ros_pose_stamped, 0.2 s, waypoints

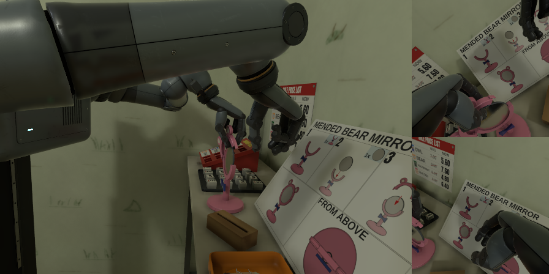R 617 -25 222, -13 30 -95, 91 41 0, 20, tips 17 29 123, 25 65 125, 6 65 125, -13 40 66. L 537 155 182, 7 -1 -100, -96 -28 -7, 0, tips 17 -40 121, 24 -54 124, 6 -54 123, -14 -43 56. Base. Camera 577 -504 309, -16 97 -17, 98 18 7
right_pose: {position: {x: 0.6168, y: -0.0250, z: 0.2218}, orientation: {x: -0.537, y: -0.827, z: -0.092, w: 0.137}}
right_gripper: {position: 0.0200}
right_thumb: {thumb_x: 0.0165, thumb_y: 0.0287, thumb_z: 0.1235}
right_index: {index_x: 0.0252, index_y: 0.0652, index_z: 0.1247}
right_middle: {middle_x: 0.0056, middle_y: 0.0652, middle_z: 0.1248}
right_ring: {ring_x: -0.0131, ring_y: 0.0401, ring_z: 0.0662}
left_pose: {position: {x: 0.5366, y: 0.1550, z: 0.1820}, orientation: {x: -0.798, y: 0.601, z: -0.032, w: 0.017}}
left_gripper: {position: 0.0000}
left_thumb: {thumb_x: 0.0172, thumb_y: -0.0395, thumb_z: 0.1210}
left_index: {index_x: 0.0242, index_y: -0.0542, index_z: 0.1238}
left_middle: {middle_x: 0.0056, middle_y: -0.0536, middle_z: 0.1230}
left_ring: {ring_x: -0.0136, ring_y: -0.0431, ring_z: 0.0562}
base: {forward: 0.0000, left: 0.0000, turn_left: 0.000}

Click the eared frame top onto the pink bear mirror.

right_pose: {position: {x: 0.6164, y: -0.0250, z: 0.2224}, orientation: {x: -0.537, y: -0.827, z: -0.092, w: 0.137}}
right_gripper: {position: 0.0202}
right_thumb: {thumb_x: 0.0166, thumb_y: 0.0290, thumb_z: 0.1235}
right_index: {index_x: 0.0253, index_y: 0.0653, index_z: 0.1247}
right_ring: {ring_x: -0.0133, ring_y: 0.0398, ring_z: 0.0659}
left_pose: {position: {x: 0.5364, y: 0.1545, z: 0.1847}, orientation: {x: -0.799, y: 0.601, z: -0.033, w: 0.017}}
left_thumb: {thumb_x: 0.0215, thumb_y: -0.0691, thumb_z: 0.1056}
left_index: {index_x: 0.0232, index_y: -0.0376, index_z: 0.1161}
left_middle: {middle_x: 0.0056, middle_y: -0.0388, middle_z: 0.1148}
left_ring: {ring_x: -0.0135, ring_y: -0.0431, ring_z: 0.0561}
